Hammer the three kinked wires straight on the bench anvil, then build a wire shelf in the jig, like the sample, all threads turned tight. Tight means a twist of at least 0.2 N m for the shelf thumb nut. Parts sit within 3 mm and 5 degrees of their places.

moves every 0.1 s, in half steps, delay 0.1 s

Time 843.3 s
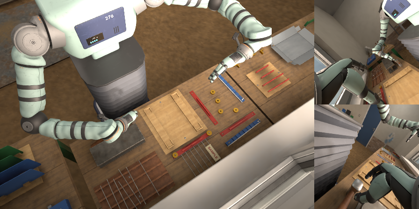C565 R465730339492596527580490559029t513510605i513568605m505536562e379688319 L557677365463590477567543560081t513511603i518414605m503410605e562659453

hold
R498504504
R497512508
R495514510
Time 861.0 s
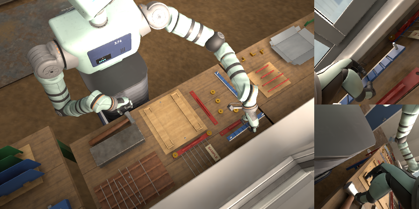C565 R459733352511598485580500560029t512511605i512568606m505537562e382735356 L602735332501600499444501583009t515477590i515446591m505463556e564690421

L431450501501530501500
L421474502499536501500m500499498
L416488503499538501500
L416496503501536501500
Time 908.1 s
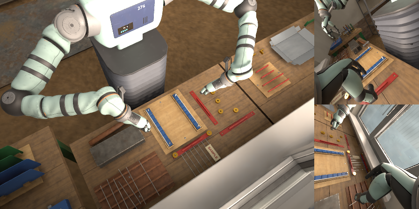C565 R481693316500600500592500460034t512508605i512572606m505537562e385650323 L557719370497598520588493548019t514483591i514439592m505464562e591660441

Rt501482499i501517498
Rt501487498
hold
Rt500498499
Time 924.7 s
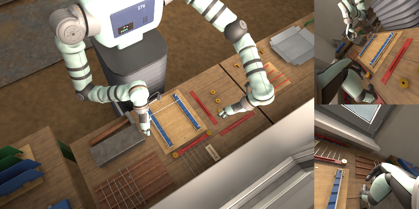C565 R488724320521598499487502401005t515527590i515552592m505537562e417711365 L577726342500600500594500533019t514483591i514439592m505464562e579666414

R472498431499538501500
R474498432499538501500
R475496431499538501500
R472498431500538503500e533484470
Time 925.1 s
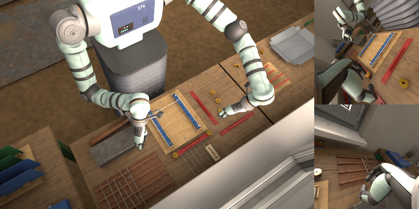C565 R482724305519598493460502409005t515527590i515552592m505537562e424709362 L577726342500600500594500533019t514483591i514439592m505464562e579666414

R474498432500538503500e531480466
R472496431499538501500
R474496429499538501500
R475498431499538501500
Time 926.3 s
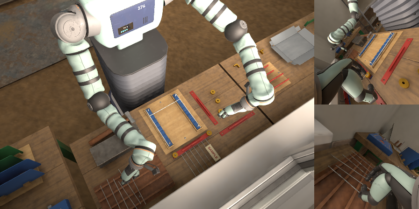C565 R470740272508599486415500448005t515527590i515552592m505537562e435698346 L577726342500600500594500533019t514483591i514439592m505464562e579666414

R500532503
hold
hold
R499496501
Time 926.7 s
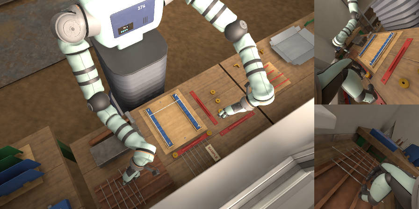C565 R470747272509598485415500448005t515527590i515552592m505537562e435698346 L577727342500600500594500533019t514483591i514439592m505464562e579666414

hold
hold
R499506501t500499500
R497516503
R497510503
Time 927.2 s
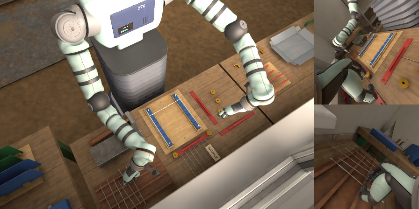C565 R470748272509598485415500448005t515527590i515552592m505537562e435698346 L577726342500600500594500533019t514483591i514439592m505464562e579666414

hold
R500498503
hold
hold
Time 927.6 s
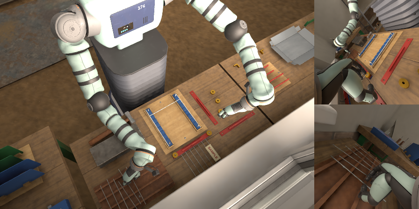C565 R470749272509598485415500448006t515526590i515552592m505537562e435698346 L577726342500600500594500533019t514483591i514439592m505464562e579666414

hold
hold
hold
Rt500505500i500495500
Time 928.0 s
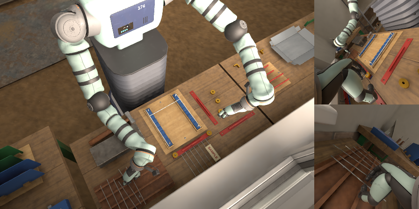C565 R470749272509598485415500448006t515526590i515552592m505537562e435698346 L577726342500600500594500533019t514483591i514439592m505464562e579666414

hold
Ri501495500
Rt500503500i501495500
Ri501495500
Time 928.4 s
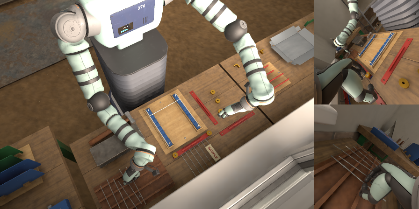C565 R470749272509598485415500448000t515531590i515548592m505537562e435698346 L577726342500600500594500533019t514483591i514439592m505464562e579666414

Rt500502500i500496500
Rt500503500
Rt500501499i500498499
Rt501508495i502491494m500500498
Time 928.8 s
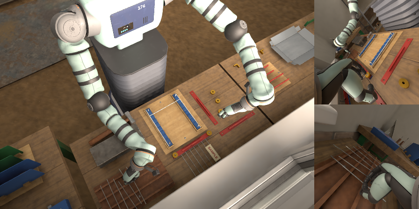C565 R470749272509598485415500448000t515532590i516543592m505537562e435698346 L577726342500600500594500533019t514483591i514439592m505464562e579666414

Rt503515490i504485488m500500497
Rt503517489i504484487
Rt502513492i503488491m500500497
Rt501508495i502492494
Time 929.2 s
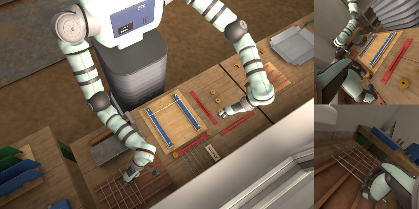C565 R470749272509598485415500448000t515533590i516543592m505537559e435698346 L577726342500600500594500533019t514483591i514439592m505464562e579666414

Ri502492495m500500497
hold
Rm500500497
R499488501
R499466501
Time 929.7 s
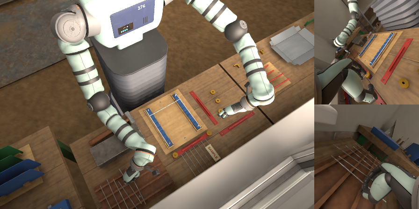C565 R470749272509598485415500448000t515532590i516543592m506537555e435698346 L577726342500600500594500533019t514483591i514439592m505464562e579666414

R500440503m500501498
R500418506t501509495i502491494e501500499
R505414517500492500500t501511494i502490493
R514432539500478500500t502513492i503488491
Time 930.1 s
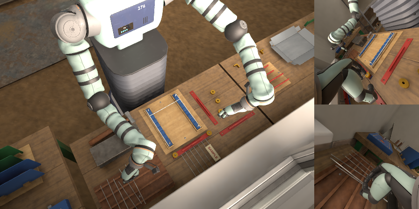C565 R470735273510598485415500447000t515532590i516543592m506538553e434698346 L577727342500600500594500533019t514483591i514439592m505464562e579666414

R521456556500470500500t502514491i503486490
R525480564500466500500t502516489i503485488
R525492564500464500500t503518488i504483486
R525498564500464500500e468518524
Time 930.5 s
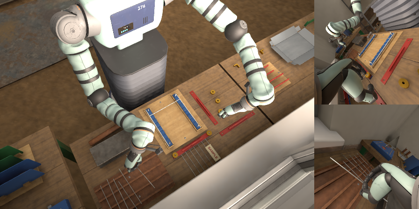C565 R476727287514598488433500426000t515533590i516543592m506538553e430705356 L577726342500600500594500533019t514483591i514439592m505464562e579667414

R525500564499464499500
R525498564500464497500
R527498565501464499500
R527498565501464499500
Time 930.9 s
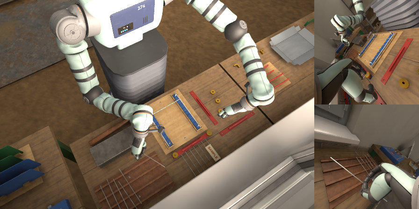C565 R482727301517598491455500411000t515533590i516543592m506538553e423709361 L577726342500600500594500533019t514483591i514439592m505464562e579666414

R525498564501464499500e471506507
R524498562501464499500e472502501
R525498564501464499500e476502503
R525498564501464499500e479502503
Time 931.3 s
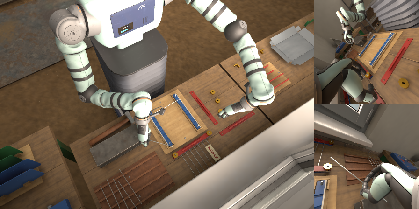C565 R488727315519598497482500402000t515533590i516543592m506538553e417710363 L577726342500600500594500533019t514483591i514439592m505464562e579666414

R525498564500466497500e480500499
R525498564500466497500e482498495
R525498564501464499500
R525498564501464499500
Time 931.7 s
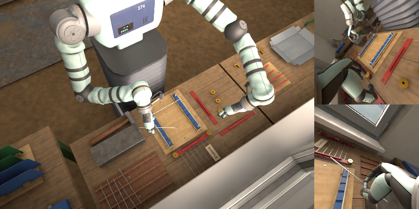C565 R494727328521598501505500400000t515533590i516543592m506538553e414710363 L577726342500600500594500533019t514483591i514439592m505464562e579666414

R527498562501464499500
R527498562501464499500
R524500562500464497500e497492481
R525506561500466497500e497490479
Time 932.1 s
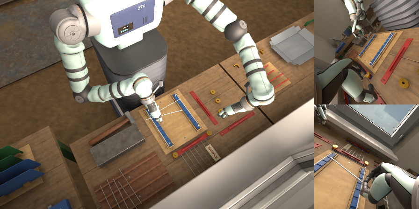C565 R501728344520598508536500407000t515533590i516543592m506538553e412709361 L577726342500600500594500533019t514483591i514439592m505464562e579667414

R523518552501470499500
R515536538501478499500
R507548523501488499500
R501548510
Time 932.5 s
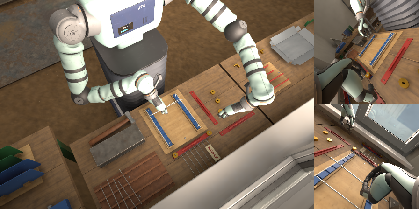C565 R505736353519598511551500414000t515533590i516543592m506538553e411708359 L577726342500600500594500533019t514483591i514439592m505464562e579666414

R499546501501498499500t503517488i504484487e492496491
R497542500t502515490i503486489e493494490
R497530500t501511493i502490492m500500499e497498494
R497512500t501508495i502492494e500498497
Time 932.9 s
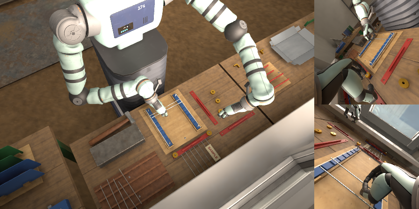C565 R504745353519597512552500414000t515533590i516543592m506538553e409708358 L577726342500600500594500533019t514483591i514439592m505464562e579666414

hold
hold
R499498501
hold
hold
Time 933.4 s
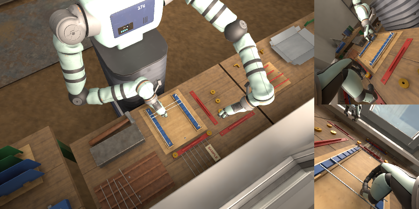C565 R504745353519597512552500414000t515532590i516543592m506538552e409708358 L577726342500600500594500533019t514483591i514439592m505464562e579666414

R500502500500498497500
R501508501500498494500
R500510500
R499510501
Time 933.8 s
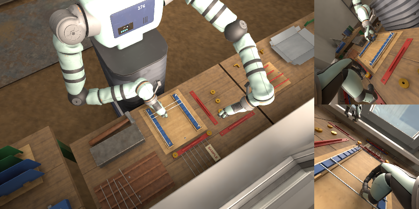C565 R505747353521597512552499415000t515532590i516543592m506538552e408707358 L577726342500600500594500533019t514483591i514439592m505464562e579666414

hold
hold
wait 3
Rt501504498i501496498
Rt499500500i500499500
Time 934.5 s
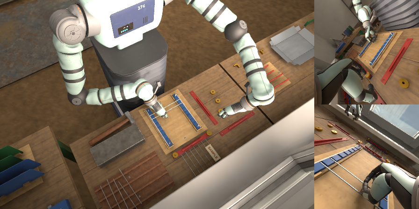C565 R505748353522597513552499415000t515532590i516543592m506538552e408707358 L577726342500600500594500533019t514483591i514439592m505464562e579666414

Rt500499500i500501500
Rt500498500i500502500
Rt500497500i499503500
Rt500496500i499505500m500500501
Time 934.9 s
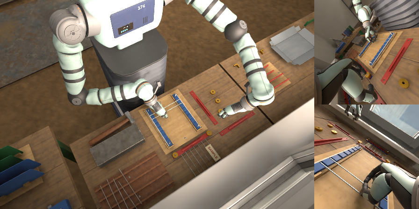C565 R505748353522597513552499415000t515531590i516544592m506538552e408707358 L577726342500600500594500533019t514483591i514439592m505464562e579666414

Rt500495500i499507500m500499504
Rt500498500m500499507
Rm500499507
Rm500500505
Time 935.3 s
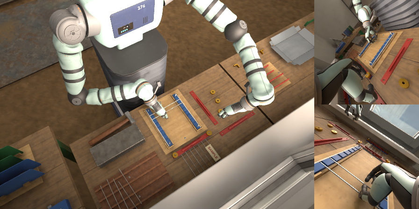C565 R505748353522597513552499415004t514527590i515550592m506537556e408707358 L577726342500600500594500533019t514483591i514439592m505464562e579666414

R499484501m500500504
R499460501m500500502
R500434500e506496492
R497412497e513496491
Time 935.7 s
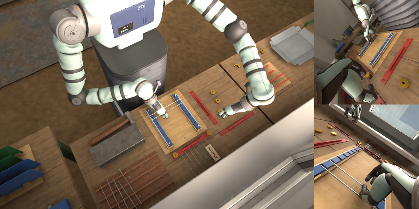C565 R505744353522597513552499415004t514527590i515552592m506536562e409708358 L577726342500600500594500533019t514483591i514439592m505464562e579666414

R491408484500508500500e516502499
R479424462500522500500m500500501e514506506
R470450443500532503500e509506510
R466476436500536503500e502504511
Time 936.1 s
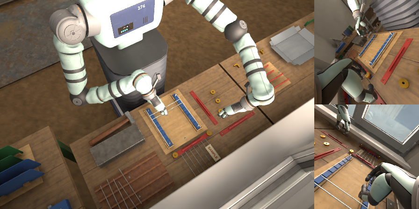C565 R503726348523597511546499411004t514527590i515552592m506536562e411708358 L577727342500600500594500533019t514483591i514439592m505464562e579667414

R464492433500538503500e500504508
R464498433500538503500
R465500432499538501500
R465500432500538503500
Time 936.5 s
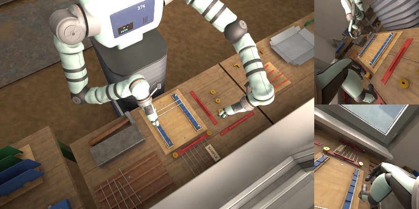C565 R495723333523597506520501402004t514527590i515552592m506536562e411709360 L577727342500600500594500533019t514483591i514439592m505464562e579667414

R466498433500538503500
R466498433500540503500e516498497
R465500432500540503500e516496491
R465500432499538501500
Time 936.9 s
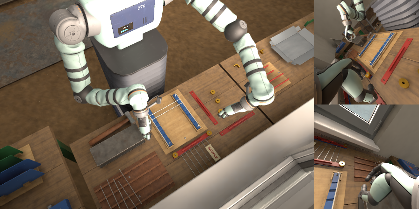C565 R488723318522597500490502400004t514527590i515552592m506536562e414709361 L577726342500600500594500533019t514483591i514439592m505464562e579666414

R465498432499538501500
R465498432500538503500
R466498433500538503500
R466498433500538503500e525486474
